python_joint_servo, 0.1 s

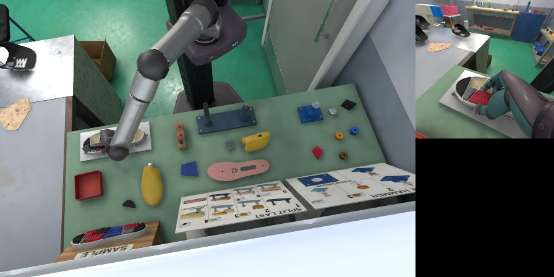R joints 61 75 -11 54 141 -67 -12, 154 -631 897, -20 -49 -85, -93 37 0, 21, tips 15 21 124, 15 70 125, 6 44 66, -10 42 59, -21 40 54. Torso joints 779. Base. Camera 779 -410 1999, -32 15 -93, 56 83 -6
arm.servo_j([1.068, 1.314, -0.195, 0.948, 2.462, -1.178, -0.202])
arm.gripper.move(0.021)
arm.move_thumb(0.015, 0.021, 0.124)
arm.move_index(0.015, 0.070, 0.125)
arm.move_middle(0.006, 0.044, 0.066)
arm.move_ring(-0.010, 0.042, 0.059)
arm.move_little(-0.021, 0.040, 0.054)
torso.move(0.779)
base.move(0.000, 0.000, 0.000)

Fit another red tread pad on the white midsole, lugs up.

arm.servo_j([1.068, 1.312, -0.195, 0.951, 2.463, -1.177, -0.201])
arm.gripper.move(0.025)
arm.move_thumb(0.015, 0.018, 0.124)
arm.move_index(0.015, 0.073, 0.125)
arm.move_ring(-0.010, 0.042, 0.058)
